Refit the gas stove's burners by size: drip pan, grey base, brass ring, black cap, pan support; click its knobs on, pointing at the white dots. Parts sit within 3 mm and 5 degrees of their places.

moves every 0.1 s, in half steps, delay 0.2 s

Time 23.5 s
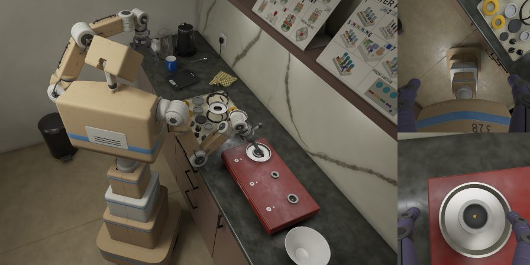C546 R585802526555582515526500404126t500427646i500573646e505795497 L434721591500600500597500476126t500575646i500426647e378666553

R473498598502472501500t500504500
R474502594503474499500t500507502i500491503
R474504594503476499500t500502500i500499500
R472502593500476500500i500501500
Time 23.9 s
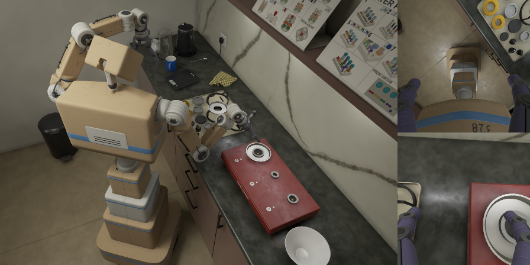C546 R580801547551582525544500410123t500429646i500569647e505794504 L434721591500600500597500476126t500575646i500426647e378666552

R472502595500476500500
R474504594502476501500
R475502592503478499500
R475502583503480499500
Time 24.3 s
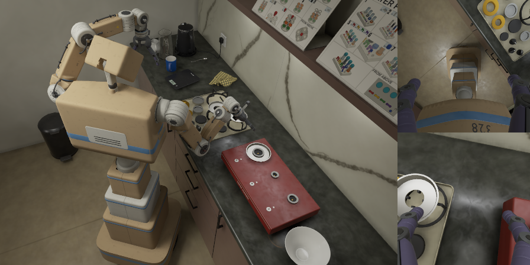C546 R575802569546582533559499419121t500431646i500568647e506792513 L434721591500600500597500476126t500575646i500426647e378666552

R478502569502484501500
R483500554502488501500
R488498539502492501500
R492498521501496498500
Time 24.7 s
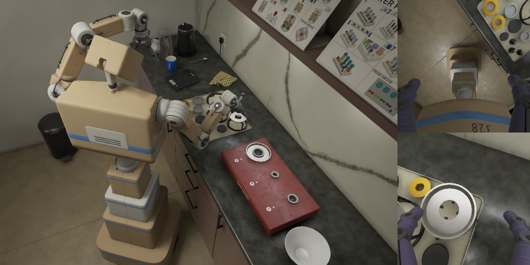C546 R570804586541582539569500428122t500431646i500569647e506790521 L434721591500600500597500476126t500575646i500426647e378666552

R494498508501498498500
hold
hold
hold
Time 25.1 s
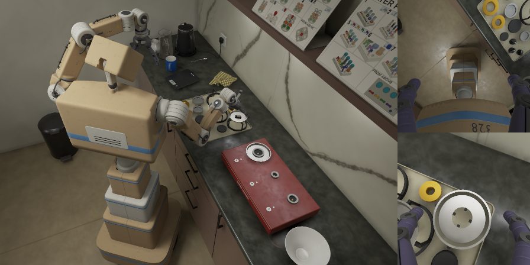C546 R569804591540582541572500430122t500431646i500569647e506789523 L434721591500600500597500476126t500575646i500426647e378666552

R496506498
R496518498
R496532498
R495540497
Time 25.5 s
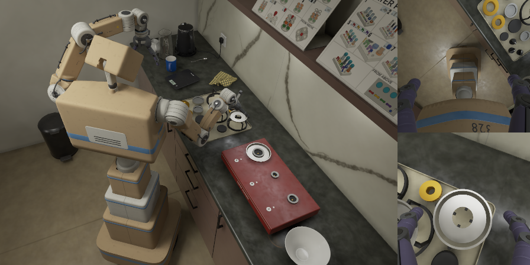C546 R569806591540582541572500430122t500431646i500569647e505790522 L434721591500600500597500476126t500575646i500426647e378666552

R496532498500498500500
R496520498
R496508498
hold
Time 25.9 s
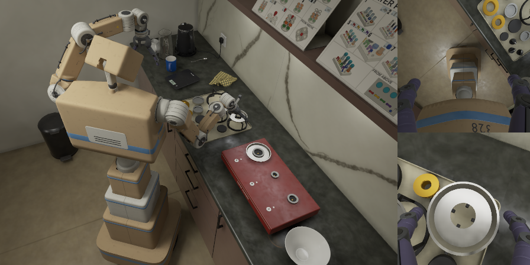C546 R569814591540582541572500431122t500431646i500569647e502791521 L434721591500600500597500476126t500575646i500426647e378666552

hold
Rt500505500i500496500
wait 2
Rt500503500i500497500
Ri500497500
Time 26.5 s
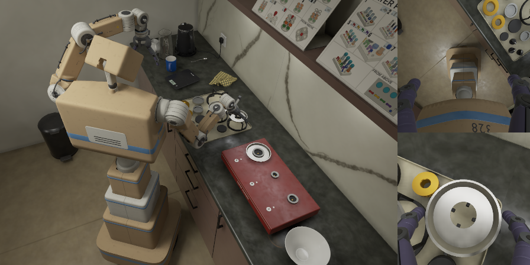C546 R569814591540582541572500431111t500436646i500564647e501791521 L434721591500600500597500476126t500575646i500426647e378666552

Rt500502500i500497500
Rt500502500i500497500
Rt500502501i500496501
Rt500510502i500484502
Rt500517502i500473502
Rt500519501i500471501
Rt500520501i500471501
Rt500520501i500471500
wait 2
R499484497
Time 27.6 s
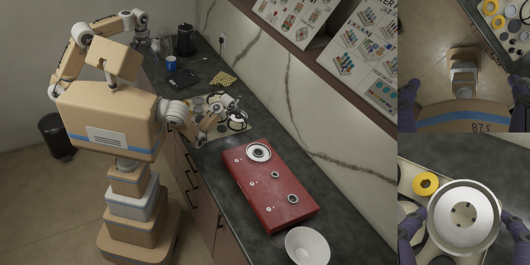C546 R569814591540582541572500431104t500439647i500560647e501791521 L434721591500600500597500476126t500575646i500426647e378666552

R499470493500502500500
R504454478500506500500
R509446458500508500500
R517452433500514500500
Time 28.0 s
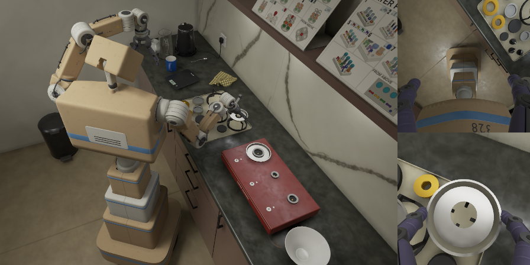C546 R569809589541582540571500429104t500439647i500560647e504791521 L434721592500600500597500476126t500575646i500426647e378666552

R525462412500520500500
R527476402500522500500
R529486399500522500500
R528494400499524502500e500508464
